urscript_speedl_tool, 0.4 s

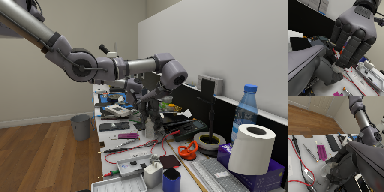R 21 288 663, 0 100 0, -76 0 65, 15, tips 15 29 124, 22 60 126, 5 58 125, -12 41 57, -27 39 53. L 23 330 663, -11 50 -86, -99 1 14, 31, tips 17 -24 124, 22 -69 125, 5 -70 124, -12 -43 56, -28 -40 51. Base. Camera 378, 0 28 96, 100 1 0

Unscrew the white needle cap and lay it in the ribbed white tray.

speedl(in_tool([0.000, -0.002, -0.006, -0.01, -0.02, -0.86]), a=5) # right
rq_move(255) # right
set_thumb([0.000, 0.000, 0.000]) # right
set_index([0.000, 0.000, 0.000]) # right
set_middle([0.000, 0.000, 0.000]) # right
set_ring([0.000, 0.003, -0.002]) # right
set_little([0.000, 0.002, -0.003]) # right
speedl(in_tool([0.000, 0.000, 0.000, 0.00, 0.00, 0.00]), a=5) # left
rq_move(212) # left
set_thumb([0.000, 0.000, 0.000]) # left
set_index([0.000, 0.000, 0.000]) # left
set_middle([0.000, 0.000, 0.000]) # left
set_ring([0.000, 0.000, 0.000]) # left
set_little([0.000, 0.000, 0.000]) # left
set_base([0.000, 0.000, 0.000])
